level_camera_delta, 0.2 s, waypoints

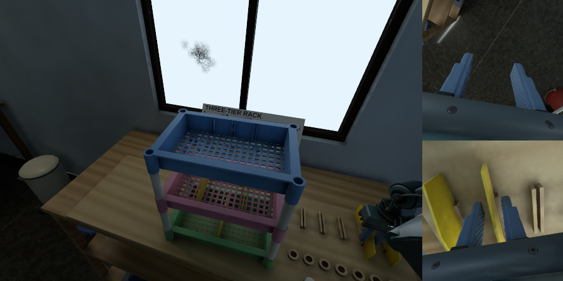R 480 606 315, -1 100 0, -95 -1 31, 24. L -418 273 147, -1 100 1, 2 1 -100, 50. Base. Head -22 37. Camera 666, 0 60 80, 100 0 0

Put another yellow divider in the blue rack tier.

R500500500500500500477 L500500500 B500500500
